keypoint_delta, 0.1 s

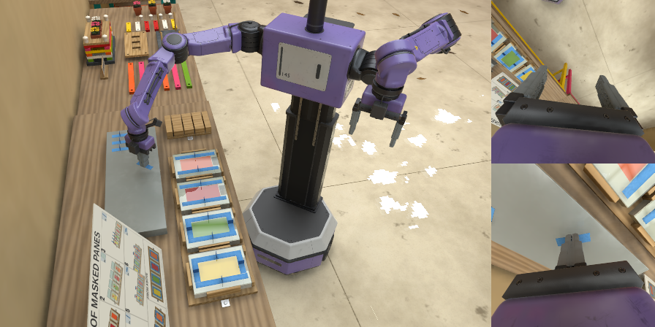R -348 998 1076, 0 100 0, 89 0 -45, 0. L 340 630 800, 0 100 0, 89 0 -46, 94. Base. Camera 1054, 2 68 73, 100 -2 0

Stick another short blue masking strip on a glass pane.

R533499475507501501496501499 L501500500499500500499500500
